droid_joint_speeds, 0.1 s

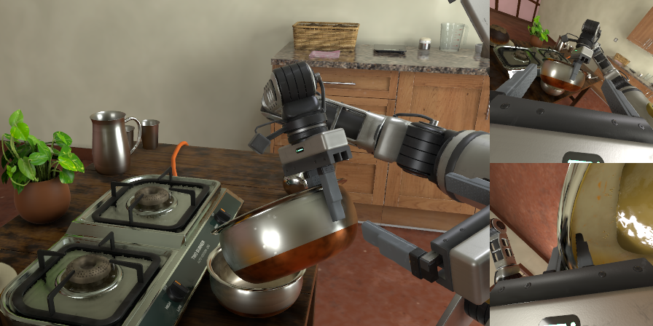R joints 108 63 -79 119 -53 85 57, 336 -153 256, -3 48 -88, 8 -87 -48, 16. L joints 57 32 -20 105 -60 71 -15, 407 56 373, -7 -100 -7, -96 5 26, 110. Torso joints 274. Camera 818 375 614, -49 -79 -36, -85 52 1

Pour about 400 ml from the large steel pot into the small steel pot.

[0.00, 0.00, 0.00, 0.00, 0.00, 0.00, 0.00, 1.00, 0.00, 0.00, 0.00, 0.00, 0.00, 0.00, 0.00, 0.00, 0.000]
